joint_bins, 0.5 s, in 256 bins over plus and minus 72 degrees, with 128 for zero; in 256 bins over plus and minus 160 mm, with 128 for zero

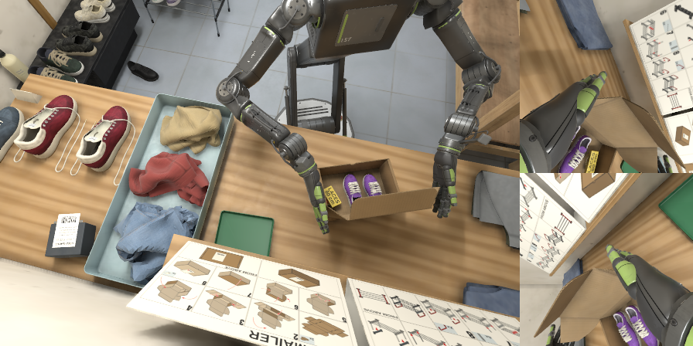R joints 51 48 -47 96 59 -39 118, 636 -171 247, 42 89 -16, 74 -44 -51, 28, tips 55 104 74, 26 141 100, 4 154 102, -18 145 97, -41 121 87. L joints 57 36 -55 96 42 -46 133, 641 67 242, 41 -89 -20, -74 -45 50, 29, tips 56 -104 74, 26 -144 97, 4 -153 102, -18 -145 97, -40 -121 86. Torso joints 431. Base. Camera 810 -433 1078, -34 4 -94, 15 99 -1

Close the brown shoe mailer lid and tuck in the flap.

128 128 128 127 131 129 125 77 128 128 128 128 128 128 128 128 128 128 128 128 128 129 127 146 126 122 79 208 121 17 76 128 128 128 128 128 128 128 128 128 128 128 128 129 127 127 128 128 128 128
